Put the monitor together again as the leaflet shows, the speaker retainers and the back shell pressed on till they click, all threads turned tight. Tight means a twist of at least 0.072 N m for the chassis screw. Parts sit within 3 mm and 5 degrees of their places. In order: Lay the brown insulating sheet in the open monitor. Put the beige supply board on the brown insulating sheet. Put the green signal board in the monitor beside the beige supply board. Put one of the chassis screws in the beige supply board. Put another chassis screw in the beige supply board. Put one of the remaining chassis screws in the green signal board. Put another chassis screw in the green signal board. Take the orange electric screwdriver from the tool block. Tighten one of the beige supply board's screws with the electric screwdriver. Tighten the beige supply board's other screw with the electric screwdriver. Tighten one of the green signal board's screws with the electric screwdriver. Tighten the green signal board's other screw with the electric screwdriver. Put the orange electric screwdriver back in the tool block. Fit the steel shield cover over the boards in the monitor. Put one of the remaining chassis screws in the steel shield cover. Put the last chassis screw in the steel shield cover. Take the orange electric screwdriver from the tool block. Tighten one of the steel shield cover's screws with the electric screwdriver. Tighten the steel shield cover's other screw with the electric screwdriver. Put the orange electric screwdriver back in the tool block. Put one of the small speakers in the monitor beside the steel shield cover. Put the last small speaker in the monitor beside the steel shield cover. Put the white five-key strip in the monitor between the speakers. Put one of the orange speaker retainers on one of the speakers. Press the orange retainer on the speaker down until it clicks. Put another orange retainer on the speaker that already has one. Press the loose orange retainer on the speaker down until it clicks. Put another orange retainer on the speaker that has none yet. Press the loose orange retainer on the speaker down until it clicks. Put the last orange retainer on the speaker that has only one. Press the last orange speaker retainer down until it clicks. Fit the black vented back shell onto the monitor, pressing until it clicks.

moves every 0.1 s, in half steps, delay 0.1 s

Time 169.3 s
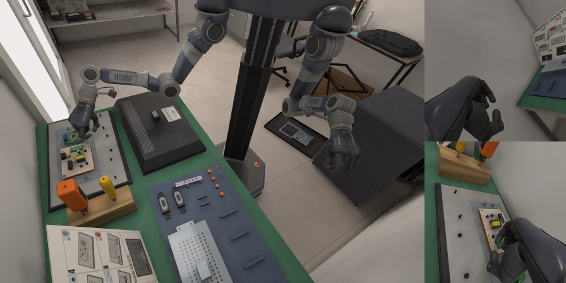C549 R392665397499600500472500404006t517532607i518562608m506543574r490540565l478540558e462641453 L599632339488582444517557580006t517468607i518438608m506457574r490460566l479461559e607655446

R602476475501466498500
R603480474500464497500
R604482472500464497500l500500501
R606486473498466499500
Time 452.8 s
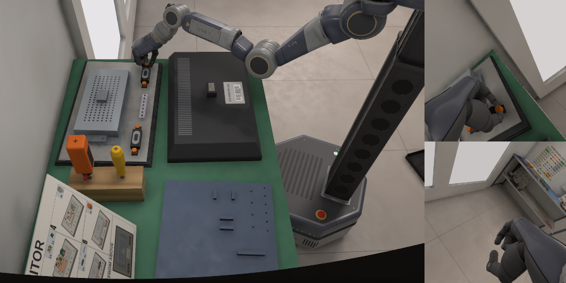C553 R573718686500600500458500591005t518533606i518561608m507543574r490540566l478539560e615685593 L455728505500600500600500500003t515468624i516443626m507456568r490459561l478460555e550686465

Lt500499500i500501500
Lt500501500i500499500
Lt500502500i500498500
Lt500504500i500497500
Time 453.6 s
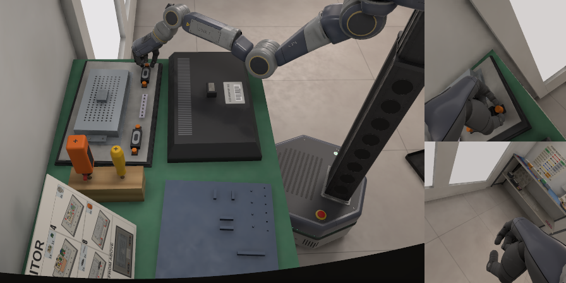C553 R573718686500600500458500591005t518533606i518561608m507543574r490540566l478539560e615685593 L455728505500600500600500500011t515473624i515437626m507456569r490459561l478460556e550686465

Li500499500m500500502r500500502l500500502
L501498498m500500502r500500502
L501490498m500500502r500500502
L501482498m499500502r500500502l501500501
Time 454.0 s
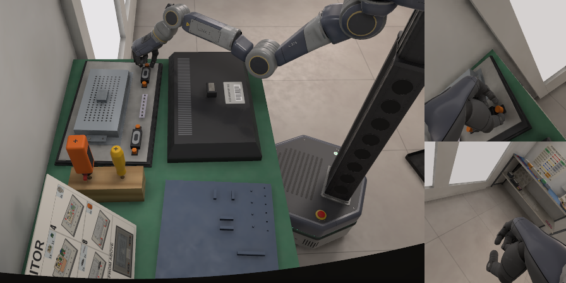C553 R573718686500600500458500591005t518533606i518561608m507543574r490540566l478539560e615685593 L455728505500600500600500500011t515472625i515435626m507456571r490459564l478460558e550686465

L503478497
L505480497502500499500m500500502
L505490497r500500501l500501501
L502496499
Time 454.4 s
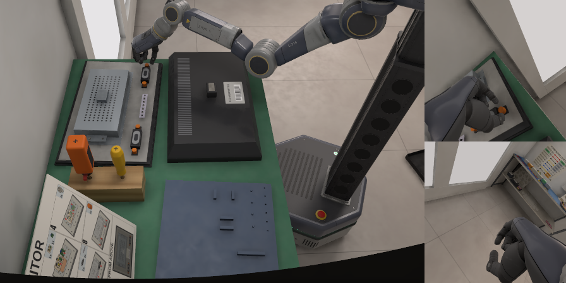C553 R573718686500600500458500591005t518533606i518561608m507543574r490540566l478539560e615685593 L455724505500600500600500500011t515472625i515435626m506456573r490459565l479460559e549685465

hold
Lt500493500i500506500l501500500
hold
Lt500493500i501506500
Lt500494500i501507500m500501500
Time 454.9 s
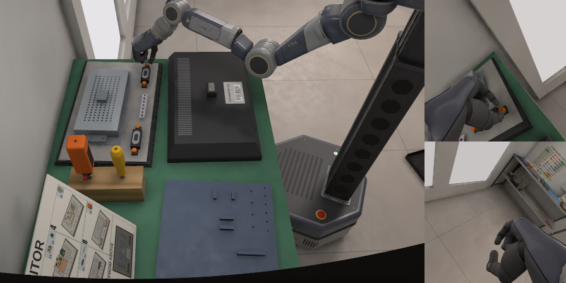C553 R573718686500600500458500591005t518533606i518561608m507543574r490540566l478539560e615685593 L455724505500600500600500500003t515466625i515440626m507456574r490460566l479461559e549685465

Lt500494500i501506500
Lt500494499i501507499
L501502496t500494498i501506498
L501508496t501485494i502515494m500500498r500500498l500500499
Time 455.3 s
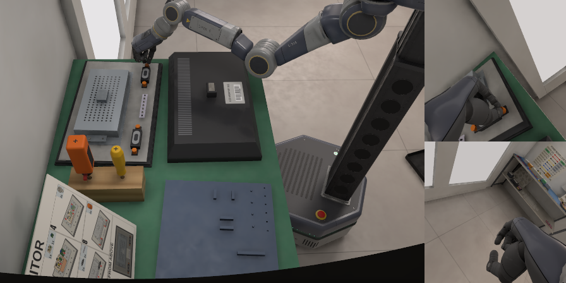C553 R573718686500600500458500591005t518533606i518561608m507543574r490540566l478539560e615685593 L455724505500600500600500500000t515460625i517446626m507457574r490460566l479461559e549685465

L503514497t502482493i503518493m500500497r500500497l500500497
L502514499t501492497i502508497m500500497l501500497
L502516499t501494498i501506498m500500497r500500497
L503520497t501493498i501507498m500500497r500500497l500500498
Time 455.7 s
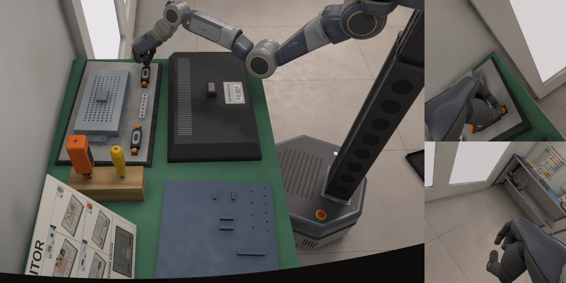C553 R573718686500600500458500591005t518533606i518561608m507543574r490540566l478539560e615685593 L455726505500600501600500500000t515458624i517448625m507457571r490460563l479461557e550685465

L505522497t501492497i501508497r500499498
Lt501490497i501509497l500499499
L503520497499500498500t502489496i502510496
Lt502488496i502511496
Lt502486495i502512495
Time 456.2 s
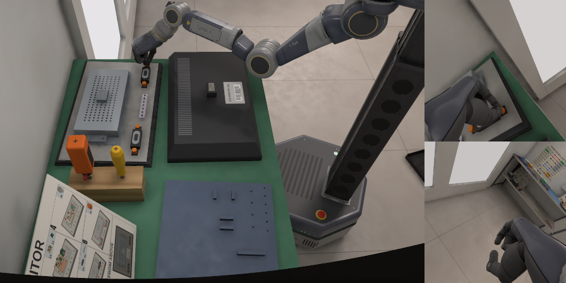C553 R573718686500600500458500591005t518533606i518561608m507543574r490540566l478539560e615685593 L455726505499600501600501500000t514459624i517449625m507457568r490459561l479460555e549685466

Lt502485495i502513495
Lt502484494i503514494r500500499
L505512497t502483493i503515493
L505496497t503482493i503516493m500499499l500500499
L501478490t502481492i500517491
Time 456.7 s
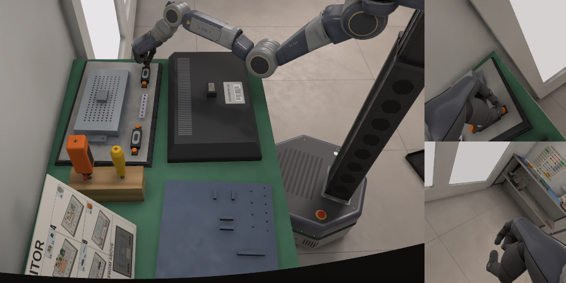C553 R573718686500600500458500591005t518533606i518561608m507543574r490540566l478539560e615685593 L455726505500600500600500500000t515458624i520449625m507457568r490459560l479460555e549685466

L493458473t503481492i502519491r500499499
L480448451t503480491i504520490m500500499
L468452427t503479491i503521490
L460458410t504478490i504522489m500500499r500500499l500500499
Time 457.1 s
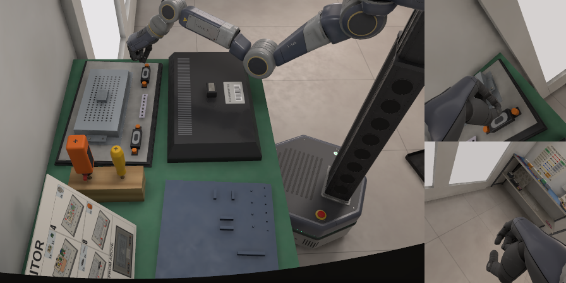C553 R573718686500600500458500591005t518533606i518561608m507543574r490540566l478539560e615686593 L452718498500600500600500500000t514457624i517449625m507456567r490458560l478460554e548684464

L457460407t504477490i504523489m500500499
L459458410t504476489i504524488m500500499r500500499
L459456410t505475488i505525487m500500499l501499499
L460460410t504478490i504522489m500499497r500499498l501499498
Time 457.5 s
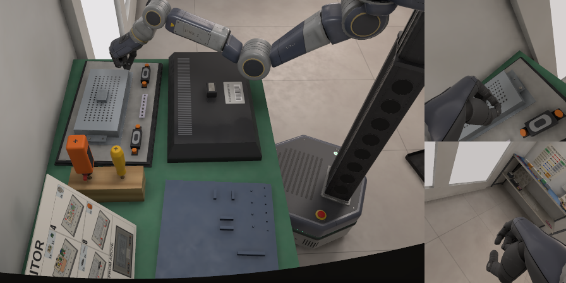C553 R573718686500600500458500591005t518533606i518561608m507543574r490540566l478539560e615685593 L442709478500600500600500500000t513457624i517449625m507456566r490458559l478460553e542679457

L463462415499498502500t503487494i502513494m500500497r500499497
L470468429t502496498i501504498m500500497l500499498
L479476449t502499499i501501500m500500499r499499498
L490486470t501499499m500500502r500500501l500500501
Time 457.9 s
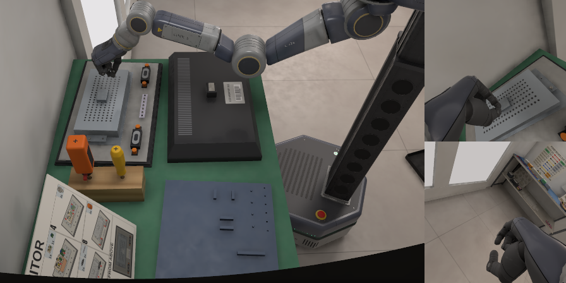C553 R573718686500600500458500591005t518533606i518561608m507543574r490540566l478539560e615685593 L435702462500600500600500501000t514458623i517448625m507456563r490457556l479458551e536672451

L497494489m500500503r500501503l500501503
Lm500501504
Li500502499r500501503l501501502
Lm500500502
Ll501501501
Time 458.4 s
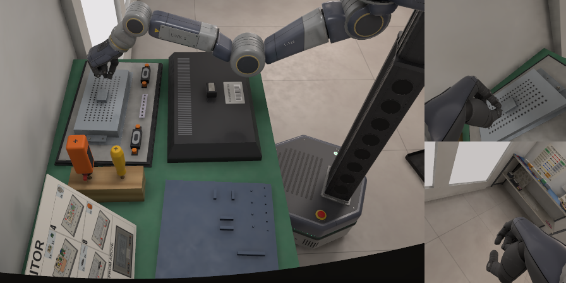C553 R573718686500600500458500591005t518533606i518561608m507543574r490540566l478539560e615685593 L433701460500600500600500501000t514459623i518448626m507456567r490458559l479459554e535670450

Lm500500501
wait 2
L504498499
hold
Lt501497499
hold
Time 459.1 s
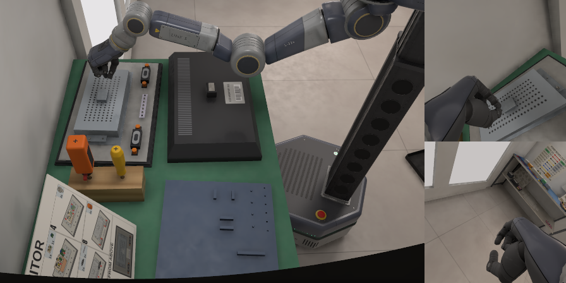C553 R573718686500600500458500591005t518533606i518561608m507543574r490540566l478539560e615686593 L434701460500600500600500501000t514459623i517447626m507456568r490459560l479460554e535670450

hold
Lt501499500i500499500m500500501
Lt500509502i499487503m499502511r500501502l500500501
Lt499531504i500471504m498492536r499502527l502505512
Lt501541502i503459500m498464553r497478555l501496539
Lt501542498i505461496m498443544r496448558l496465552
Lt501528495i504474495r498434534l492434535
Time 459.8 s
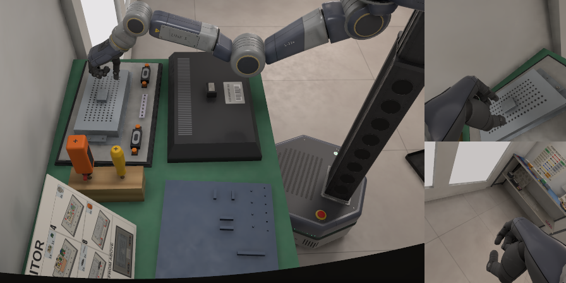C553 R573718686500600500458500591005t518533606i518561608m507543574r490540566l478539560e615685593 L434701460500600500600500501034t514484627i517421629m505450604r490461588l479466570e535670450

Li502484496r500458509l494443511
Lt500506498m500485499r501485499l495468495
Li500498500r500492498l499489495
Ll499494497
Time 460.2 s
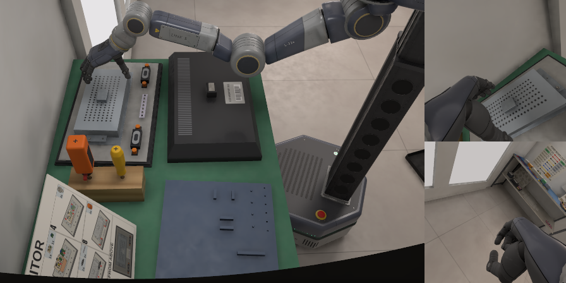C553 R573718686500600500458500591005t518533606i518561608m507543574r490540566l478539560e615685593 L434701460500600500600500501096t515512623i521394624m504400626r488400623l473401605e535670450

Lm500498500
hold
hold
hold
hold
